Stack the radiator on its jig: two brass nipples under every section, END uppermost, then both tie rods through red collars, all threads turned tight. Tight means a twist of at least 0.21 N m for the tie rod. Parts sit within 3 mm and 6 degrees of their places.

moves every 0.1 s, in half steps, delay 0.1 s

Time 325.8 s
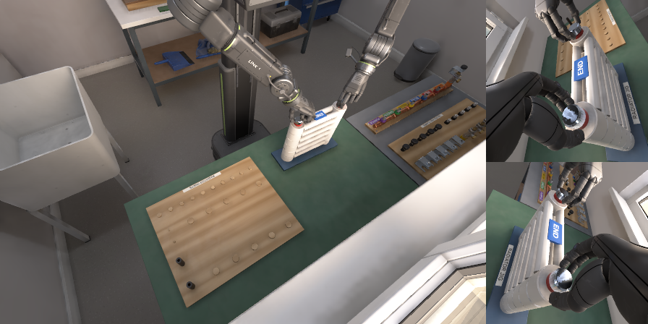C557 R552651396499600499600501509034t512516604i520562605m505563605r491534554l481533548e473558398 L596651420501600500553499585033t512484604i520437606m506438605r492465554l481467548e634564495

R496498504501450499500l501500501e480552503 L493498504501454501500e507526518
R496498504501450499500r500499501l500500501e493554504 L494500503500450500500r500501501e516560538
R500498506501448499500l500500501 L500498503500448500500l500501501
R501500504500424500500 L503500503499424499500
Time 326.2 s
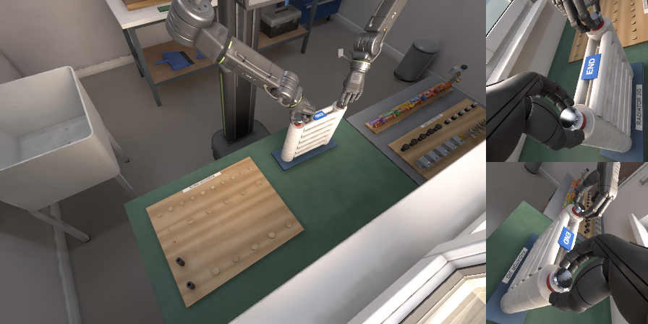C557 R552651396500600500593500537034t512516604i520562605m505563605r491534555l482533549e469568398 L595651421500600501528499596033t512484604i520438606m506438605r492466555l482467549e635565496

R499498501500396500500e561546506 L501500501499396499500e492572503
R499498501500374500500 L501498499499372499500
R500498503501368499500e613520509 L501496499499368499500e462546447
R500498503501402499500 L500498500499402499500
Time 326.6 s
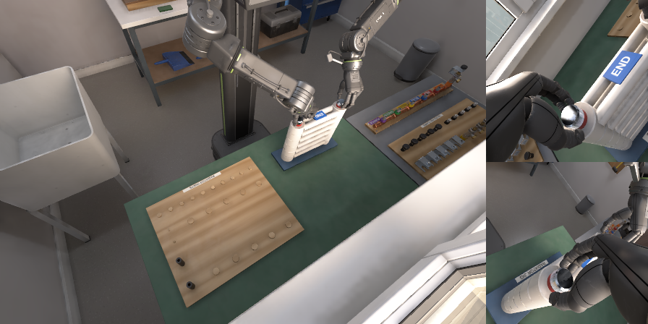C557 R552651396499600499556501583034t512516604i520562605m505563605r491533556l482533550e476576399 L596651420500600501469499595033t512484604i520438606m506438605r492466556l482468550e634577498

R500496503500444500500 L499498501499444499500
hold
hold
hold
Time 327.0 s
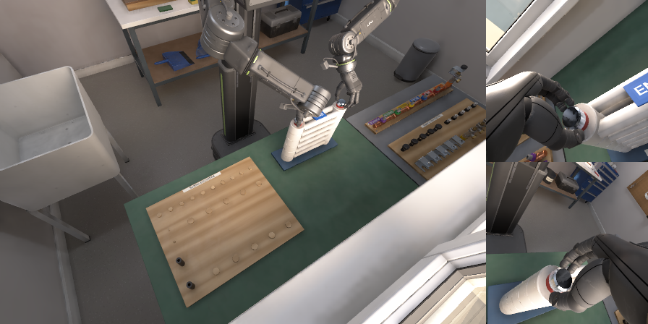C557 R552651396500600500525500597034t512516604i520562605m505563605r491533556l482533550e486577400 L596651420500600500439500579033t512484604i520438606m506438605r492466556l482468550e630581492

hold
R499500501500502500500t500505500i500495500m500495500 L499500501501502499500t500496500i500506499m500505500
L499498501501504499500i500506499
R497500503500504500500t500505500i500495500m500495500 Lt500496500i500505500m500505500
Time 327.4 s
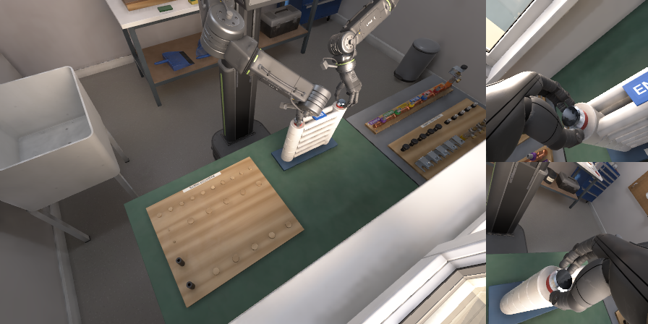C557 R552651396500600500526500597030t512518604i520560605m505560605r491533556l482533550e487577400 L596651420500600500439500579029t512482604i520441605m506440605r492466556l482468550e630581492

Rt500501500i500495500m500495500 L499498504500504500500t500496500i500499500m500505500
R497498503500504500500t500499500i500499500m500495500 Lt501500500i499500500m499500500
R499498501500508500500t501506499i499497499m500498499 L499498504500508500500t501490498i499506499m499505498r500500499l500499499
R499498501500526500500t502518495i499492497m500494497r500500498l501500499 L497498503500526500500t501482494i499511497m499509496r500500497l501500498
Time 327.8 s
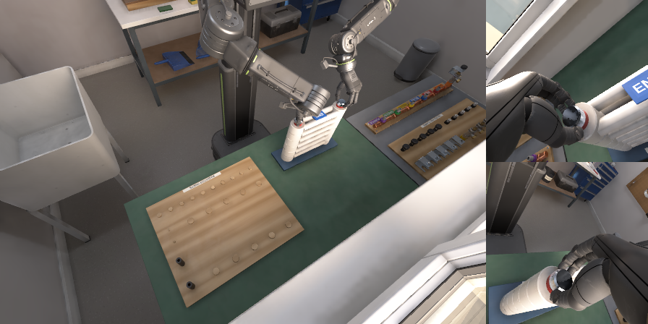C557 R552651397500600500528500596026t512518605i520557606m505557606r491533556l482533550e486577400 L596651421500600500441500581026t513480604i520440605m505442606r492466556l482468550e631580492

R499498501500546500500t502522493i499490497m500492496l501500498 L497498503500546500500t501482495l501500498
R497498503500560500500t502520494r500500497e450490494 L497498503499560499500t501482495i499512497m500510497l501500498
R497498503500566500500t503520494i498490497m499491497l501500498 L497498503497566500500r500500498l501500498
R497498503500568500500i498489497r500500498l500500498 L497498503499570501500t501483495r500500498e517466522
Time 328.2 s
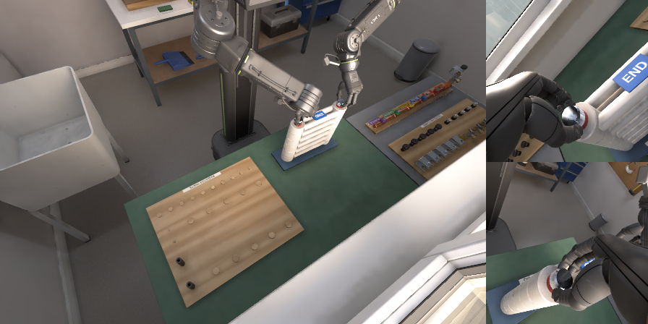C557 R552651396499600500551500586023t512521604i521556605m506557605r491533553l482533548e481577399 L596651420501600501464500593023t513478604i521442605m505443605r492466553l483467547e633579496

R497498503499570499500t504522493m499490496r500500498 L497498503499570501500r500500498l500500498
R497498503499570499500t504523493r500500498l500500498 L497498503500570500500t501480494i498513497m500511496r500500498l500500498
R497498503499570499500t504523492i498488497m500490496r500500498e463472498 L497498503500568500500t502477492i498514496m500513495r500500498
R499498501500568500500t504524492r500500498l500501498 L497498503499568501500t502475490i497515495m500514494r500500498l500499498
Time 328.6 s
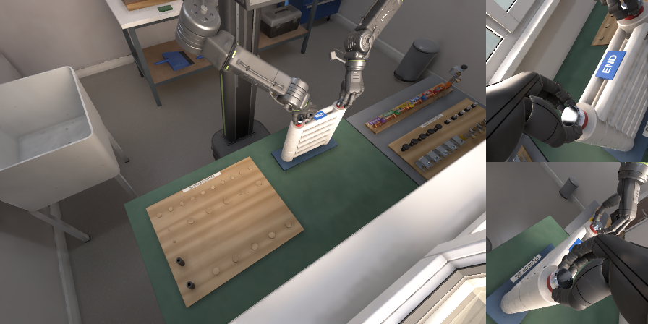C557 R552651396499600499581501558022t512521604i521556605m505556605r492533551l482533545e472574399 L596651420501600500504500600022t512478604i521442605m504443605r492467550l482467545e635573499

R499498501500568500500t504526490i497486495m500488495r500501498 L496498504499568501500t502475491r500499498
R497498503501562499500t504527490r500501498e501470496 L496496504499562501500e479424449
R497498503500554497500t504527490l500501499e517444497 L500496503500554500500l500499499e469426443
R497498503499550499500r500501499e532438498 L503496500499546499500e485472472
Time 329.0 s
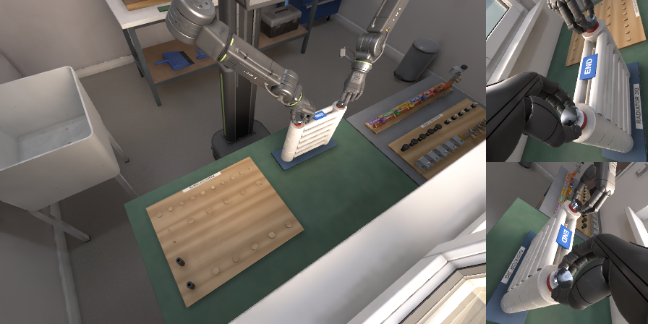C557 R552651396499600500597501523022t512521604i520556605m506556604r492534548l482534544e468567398 L596651421500600500542500591022t512477604i519442605m504443605r492466548l482466543e634563495

R497498503500546500500 L500496500497542497500
R499498507503544500500 L499496501499542499500r500499499l500499500
R500498506503542500500 L499496504500544500500
R500498506500550500500 L499496504500552500500
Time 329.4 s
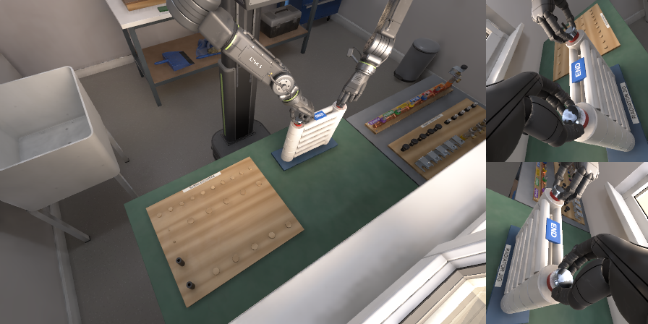C557 R552651397499600501600501497022t511522604i520556605m506557605r492535548l482535543e472559398 L596651420501600500564500577022t516478604i519442605m504444605r492465547l482465543e633562493

R499498504499560499500i498486496m499487495r500501499 L496496504500560500500t497475490i499516495m501512495r499499499e494558500
R499498501499568499500 L497496506499568501500
R499498501499572499500 L497496506499570501500t495475490
R499496501499572499500e504548507 L497496506499572501500
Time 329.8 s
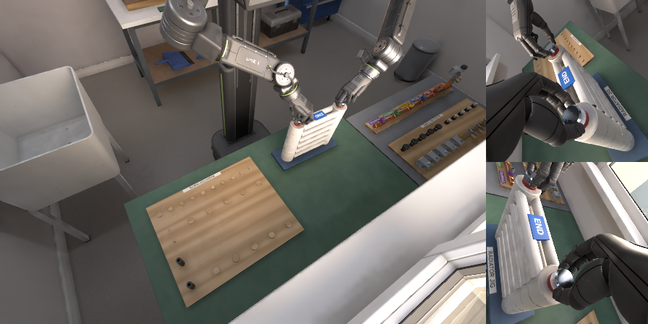C557 R552651397500600501593501464022t511522604i520556605m505557605r492536547l482535543e464570399 L596651420500600500586500551022t516477604i520442605m505444605r491464547l482465543e634573495

R499498501497570500500 L497496506500570500500
R499498504500492500500 L499498504500492500500e500500500
Lt494475490
hold
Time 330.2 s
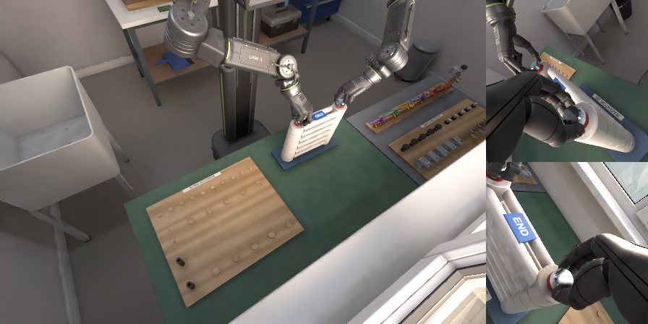C557 R552651396499600501584501446022t512522604i520557605m505556605r492536547l482535543e464576400 L596651420500600500594500533022t515478604i520442605m505444605r491464547l482465543e631577491

hold
hold
Rt503522493i499488496m500490496 L501498504t497480493i498512497m500511496
R497496506497498500500t501508498i500495499m500496499 Lt499492498i499504499m500504499
Rt500499500i500501500m500501500 L503500503500498500500t500501500i500499500m500499500
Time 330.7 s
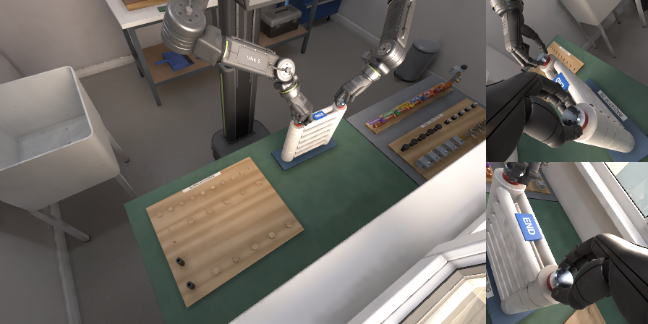C557 R552651397500600501588500453022t513522604i520557605m505557605r492536547l482535543e463574399 L596651420500600500591500541022t513478604i520442605m506443605r491464547l482465543e632576494

R499496507497490500500t500499500m500501500 L501500504500492500500t500501500i500499500
R499498507501458501500t500498500i499501500m500501500 L501500504501462499500t499502500i500499500m500499500
R499500507501424501500t500498500i499501500m500501500 L501500504501434499500t500502500i500499500m500498500
R499498504501418499500t500495500i500504500m500503500r500500501l500500501 L501498504500428500500t500506500i500496500m500496500r500500501l500500501e511448508
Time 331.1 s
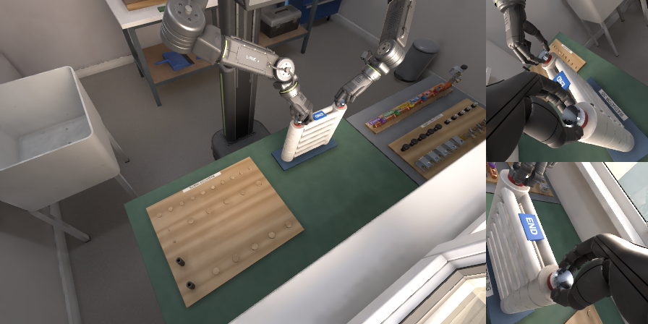C557 R551651397500600500592500460027t513520604i520560606m504560606r492536547l482535543e463573399 L596651420500600500588500547027t513479604i521440606m506441606r491464547l482465543e633575495

R500496500500432497500m501503499r500500503l501498502e564410492 L499496504499440501500i499495499m500495499r500500503l500502502e506462500
R500494494497450497500i500502500r500499503l500499502e545444496 L497496503499452501500m500497499r501503504l501503503e497444483
R500494494497456500500t500499500m501500499r500498505l500499505 L497498503500458500500i499500500r500501505l500501503
R500496500499456499500m500499500r500499504l500499504 L497498500500460500500l500500502e477424455
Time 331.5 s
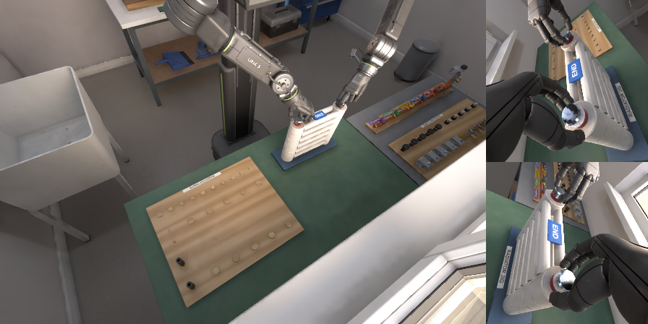C557 R551651397500600500600500502035t512516604i520563606m505564605r492535550l482534545e471560398 L596651421501600500565499576037t513485604i520435605m506436605r491465549l482466545e634567496

R499498504501454499500r500499504 L496498504500462500500r500500503l500500501
R496498504501452499500r500500502 L492498506501462501500i500501500r500501502l501500501e500494500
R496498504501452499500r500500502l501500501 L492498506500460503500r500500502l501500501e517540528
R500498506500452500500 L497498506499458501500r500500502l500500501
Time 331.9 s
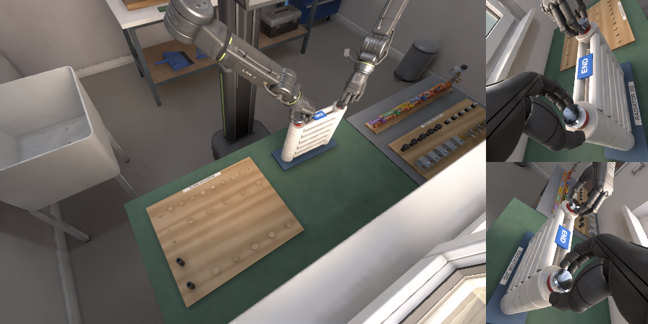C557 R551651397500600500596500528035t512516604i520563606m505563605r492534554l482533549e468567398 L596651420501600501546499589037t513485604i520436605m506436605r492466554l482467547e632558491

R503498506500452500500 L503498503499458499500l500500501
R501498504500440500500l500500501e534530502 L503500503500446500500l500500501
R499500501500416500500 L500500500501426499500l500500501
R497500500500396500500 L499500501500408500500l500500501
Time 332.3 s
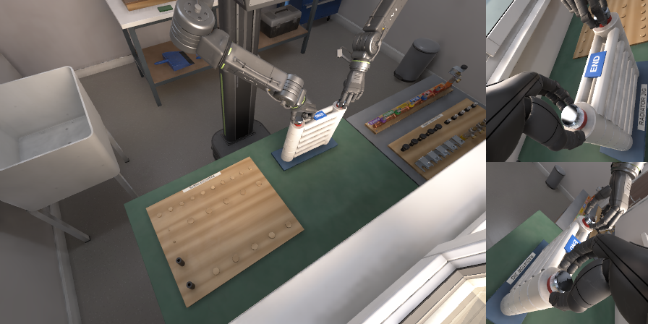C557 R552650397500600500584500555035t512516604i520563606m505563605r492534555l482533550e469574399 L596651421500600501521499598036t513485604i520436605m506436605r492466555l482467548e635568498

R499500501500384500500e603524508 L500498500499396499500
R500498503501400499500 L501498501499412499500
R500496503500436500500 L499498501499444499500l501500501
hold
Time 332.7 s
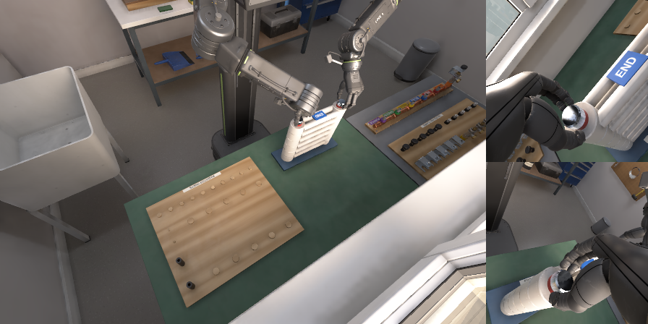C557 R552651397500600500537500593035t512516604i520563606m505563605r492534555l482533550e483578400 L596651420500600501467499594036t513485604i520436605m506436605r492466556l482467549e634578498

hold
hold
hold
hold
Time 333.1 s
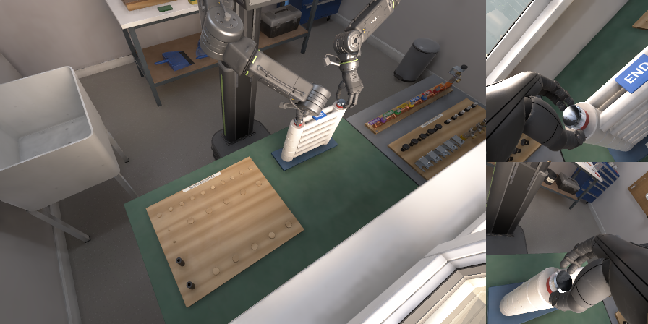C557 R551650397500600500525500597035t512516604i520563606m505563605r492534555l482533550e486578400 L596651420500600500457500590036t513485604i520436605m506436605r492466556l482467550e633580496

hold
R500500503500502500500t500505500i500493499m500496500 L499498501500502500500t500495500i500505500m500504500
R501500501 L496496501
R499500501500504500500i500494500m500496500 L496496501500504500500i500505500m500504500
Rt500499500i500496500m500496500 Lt500496500i500505500m500504500
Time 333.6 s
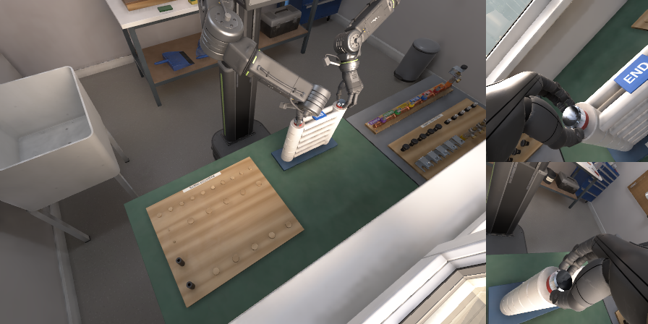C557 R552651397500600500526500597028t513518604i520557605m505559605r492534555l482533550e486578400 L596651420500600500458500591029t513481604i520440605m506439605r492466556l482467550e633580496

R499498501499504499500i500501500m500496500 L499498501500504500500i500505500m500504500
R500498503500508500500m500496500 L500498503500508500500t500501500i500500499m500504500
R499498501500526500500t501506499i500496499m500498499 L499500504499524501500t500496499i500504499m500501500
R499500501500546500500t501517496i499490498m500494497r500500498l500500498 L499500504499542501500t501485496i499509498m499505498r500500498l500500498e510480513
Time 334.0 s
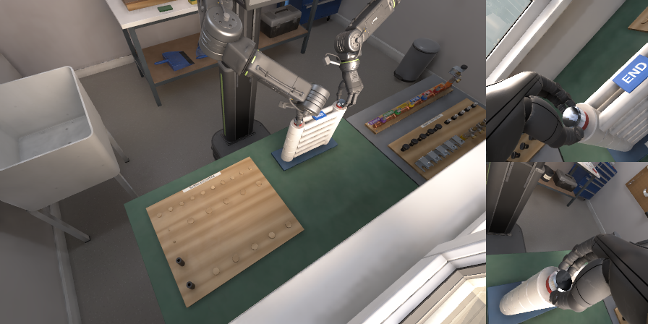C557 R552651397500600500529500596028t512517604i520558605m505556605r492534555l482533550e485578400 L596651420500600500461500592026t513481604i520441605m506442605r492466556l482467550e633579496

R497498503500560500500t502521494i499488497m500492496l501500498 L497498503499556501500t502475492i498514497m499510496
R497498503499568499500t503522493i498488496m500490496r500500497l501500498e445486494 L499496501499560499500t501481495i498512497m500508497r500500497l500500498
R497498503500568497500t503519495i498490497m500492497l501500498 L497498503500562500500t500481494i499514496m500508497l500500498
R497498503500566497500r500500498 L497498503500560500500t499478493i499515496m500509497r500500498
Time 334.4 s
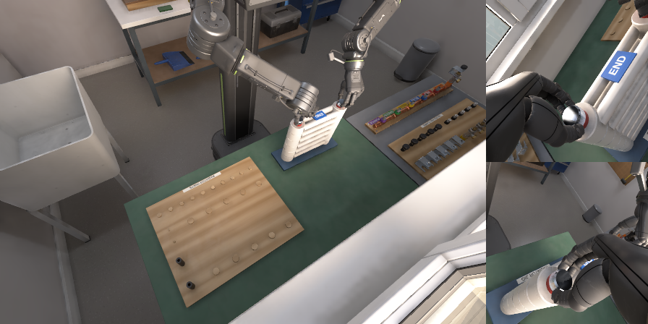C557 R552651397499600500560501580023t511520604i520555605m506555604r492534553l483533548e478577399 L596651420500600500491500600023t516478604i519442606m505444604r492466553l482467548e635575499

R497498503501554499500t504519495r500500498l500500498 L496498501499550501500t497476491i498517495m500510496r500500498l501500498
R497498503501540499500t504520494m499492497r500500498l500500498 L497496503499536501500t496475490m500511495r500500498
R497498503500494500500t505519495r500500498 L497498503500494500500t495475490r500500498l500500498
Rr500500498l500500498 Lt494475491m501511496r500500498
